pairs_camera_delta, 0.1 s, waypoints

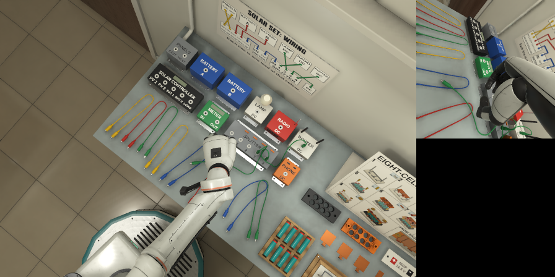R 41 62 1314, 21 17 96, -14 -97 20, 10, tips 24 45 155, 25 89 157, 9 62 105, -14 57 94, -31 55 84. Base. Camera 1404, 1 -16 -99

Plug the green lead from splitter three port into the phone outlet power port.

position x=-12 y=+4 z=+11 rotation rx=-1.1 ry=-9.0 rz=+1.0 grip=+1 thumb thumb_x=+0 thumb_y=+0 thumb_z=+0 index index_x=+0 index_y=-1 index_z=+0 middle middle_x=+0 middle_y=+0 middle_z=+0 ring ring_x=+0 ring_y=+0 ring_z=+0 little little_x=+0 little_y=+1 little_z=+0 | base forward=+0 left=+0 turn_left=+0.0
